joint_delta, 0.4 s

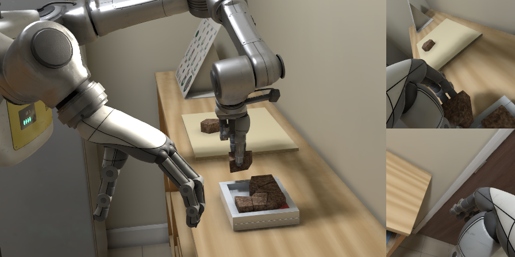R joints 13 137 -34 135 80 -18 52, 473 -482 1089, 0 0 -100, 100 0 0, 104, tips 9 -10 133, 25 112 135, 7 113 135, -11 113 131. L joints 99 35 -103 89 -83 101 -12, 545 123 945, 0 2 -100, 15 -99 -2, 45, tips 13 -19 134, 26 -79 135, 7 -80 135, -11 -47 60. Torso joints 709. Base. Camera 654 -1204 1427, -15 94 -30, 99 14 -6

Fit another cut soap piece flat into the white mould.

R507496498502499493501500 L491436511425547511550485t499482497i499508498m499509498r500501500 B500500500
